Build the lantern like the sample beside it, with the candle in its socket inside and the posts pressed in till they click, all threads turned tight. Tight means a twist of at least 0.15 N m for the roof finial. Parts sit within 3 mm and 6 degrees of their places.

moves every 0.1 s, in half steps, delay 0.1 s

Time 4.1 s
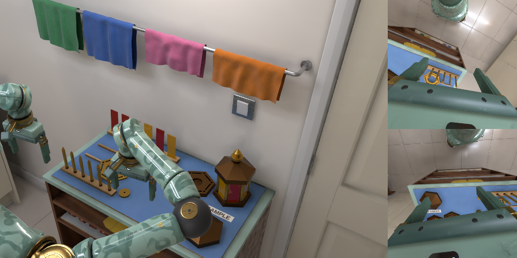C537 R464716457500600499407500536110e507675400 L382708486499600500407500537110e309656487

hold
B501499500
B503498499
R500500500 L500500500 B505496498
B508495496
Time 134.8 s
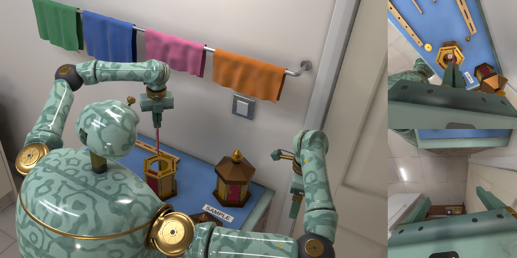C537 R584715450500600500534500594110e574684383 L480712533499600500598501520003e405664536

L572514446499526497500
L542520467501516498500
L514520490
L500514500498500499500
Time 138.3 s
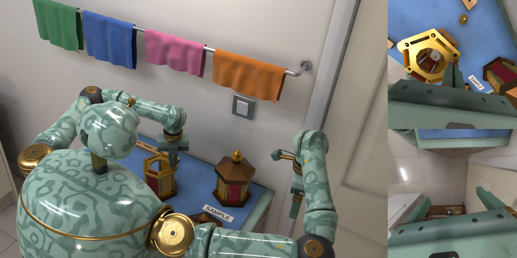C537 R584715450500600500534500594110e574685383 L492748524500600500600500506003e421686539

hold
hold
L498492499
L498480499
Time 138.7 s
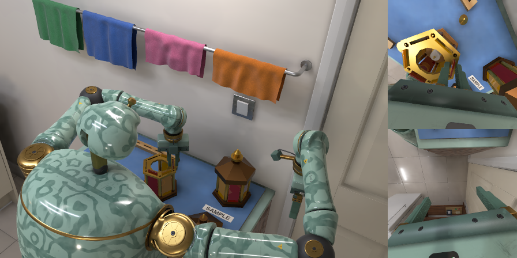C537 R584715450500600500534500594110e574685383 L492748524500600500600500506016e421686539

L490466512500496500503
L472456532500490500500
L453462555500482500505
L438476572500476500500
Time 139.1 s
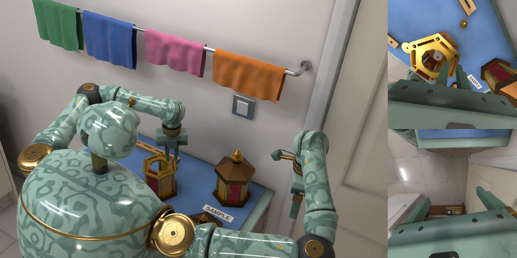C537 R584715450500600500534500594110e574685383 L490742527500600500600500509019e418683540

L431488579499474502504
L431494582499474502500
L432496580500472500504
L430498581500472500500
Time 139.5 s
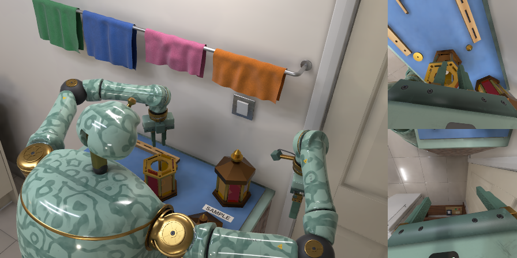C537 R584715450500600500534500594110e574685383 L476739543499600500596501527026e404681542

L430500581500472500504
L431502582502472501500
L431502582502474501503
L431500582502474501500
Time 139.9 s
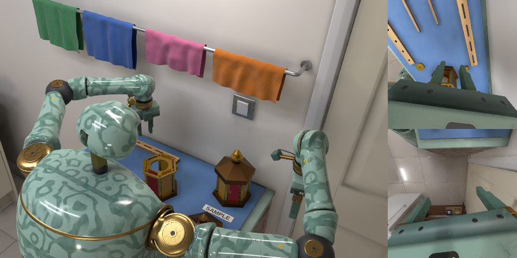C537 R584715450500600500534500594110e574685383 L462739561500600500589500546034e391683543

L430498581500472500504e467502496
L430498581500472500500e476500497
L431498582502474501504e485502498
L431502582502474501500
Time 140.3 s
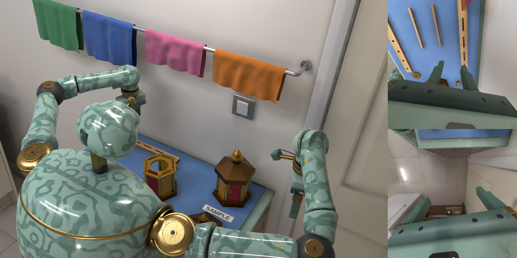C537 R584715451500600500534500594110e574684383 L449739576500600499579501561041e384684542

L431500582502472501504
L431500582502472501500
L435502577502474501503
L442508572502476501500
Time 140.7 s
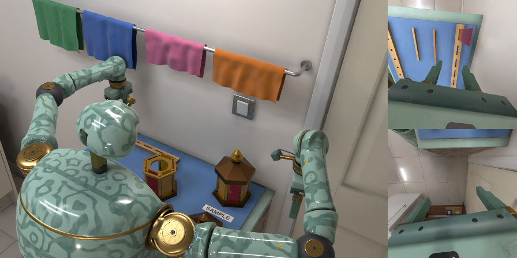C537 R584715450500600500534500594110e574684383 L432739596499600499563501577049e384686542

L457514553502482501500
L479518525
L497516505
L503510499
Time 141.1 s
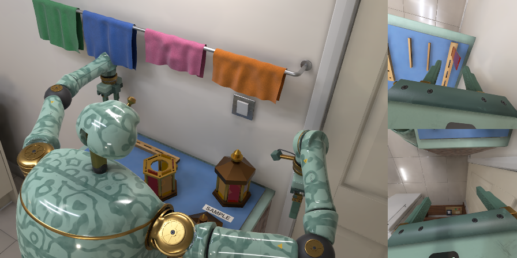C537 R584715451500600500534500594110e574684383 L423742607499600499553501585052e390689543

L503506499
hold
hold
hold
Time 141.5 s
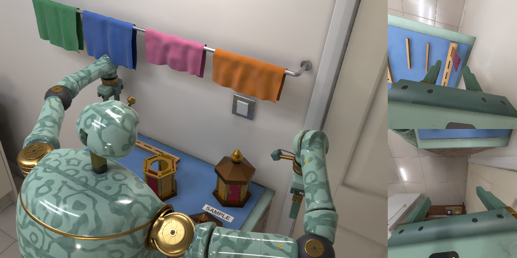C537 R584715451500600500534500594110e574684383 L423744608499600500553501585052e390690543

L499520497
L499538497
L498532499
L498514499
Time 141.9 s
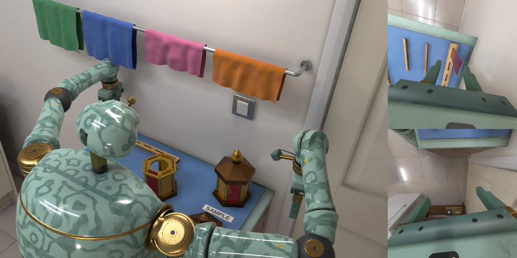C537 R584715450500600500534500594110e574684383 L423749607499600500553501585052e389692543

hold
hold
hold
L500498500500500500460
L500498500500500500460
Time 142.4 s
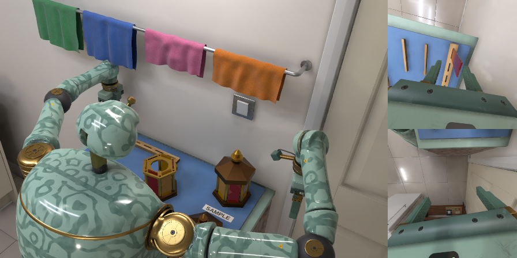C537 R584715451500600500534500594110e574684383 L423750607499600500553501585052e389693543

L500498500500500500460
L498500499500500500478
hold
hold
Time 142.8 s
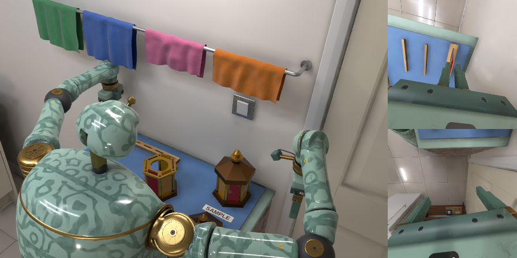C537 R584715450500600500534500594110e574684383 L423750607499600500553501585012e389693543

hold
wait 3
L500478500
L503458495500498500500
L518452471500488500500e478466493
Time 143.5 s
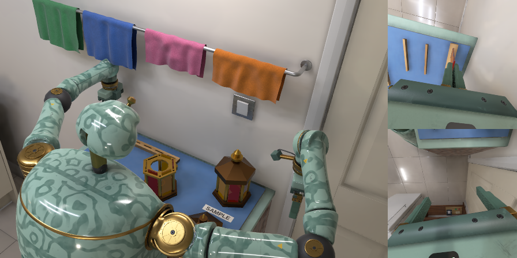C537 R584715451500600500534500594110e574684383 L423747607499600500553501585003e389692543

L535464444500476500500
L547478426498468499500
L551488419498464499500
L554492416498464499500
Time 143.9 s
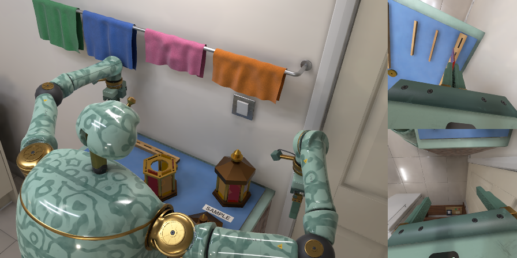C537 R584715450500600500534500594110e574684383 L431740596499600500537500593003e383686542

L555494417498464499500
L555490417498464499500
Re500502500 L555484417498464499500e506466494
L554472416498464499500
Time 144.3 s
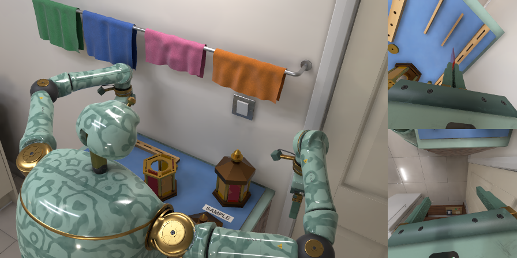C537 R584715450500600500534500594110e574684383 L442739578499600500511500599003e380681541

L554460416498464499500
L555452417498464499500
L554448418498464499500
L554448418500464500500
